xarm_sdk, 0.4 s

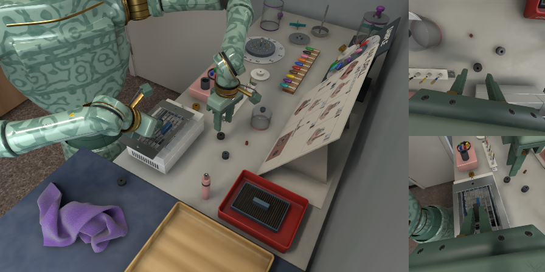R 473 113 120, -30 63 -72, 90 43 0, 11. L 532 303 70, 1 -3 -100, 28 -96 3, 42. Base. Camera 1036 -89 725, -56 36 -75, 54 84 1
right.set_servo_cartesian([473.0, 113.1, 119.6, -179.7, -44.2, 115.4])
right.set_gripper_position(88)
left.set_servo_cartesian([532.2, 303.0, 69.8, 178.1, 0.2, 16.0])
left.set_gripper_position(324)
base.move(0.0, 0.0, 0.0)

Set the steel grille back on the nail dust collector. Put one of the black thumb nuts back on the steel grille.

right.set_servo_cartesian([473.1, 113.1, 120.2, -179.7, -44.2, 115.4])
right.set_gripper_position(58)
left.set_servo_cartesian([531.8, 303.6, 63.7, 179.3, 0.2, 18.0])
base.move(0.1, 0.1, 0.0)
